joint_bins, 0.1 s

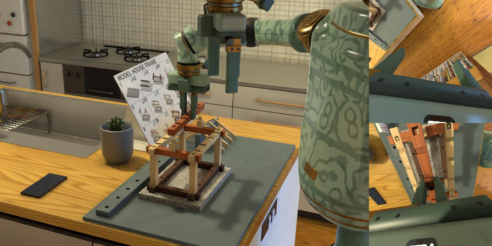R joints 52 77 -53 120 119 -113 21, 349 -375 239, -1 1 -100, -83 55 1, 17. L joints 136 27 -111 97 163 -107 96, 399 116 482, 0 0 -100, 0 100 0, 110. Torso joints 528. Base. Camera 662 1005 732, -20 -92 -34, -98 21 1

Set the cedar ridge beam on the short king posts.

127 128 128 128 127 129 127 0 128 128 128 128 128 128 128 255 128 128 128 128
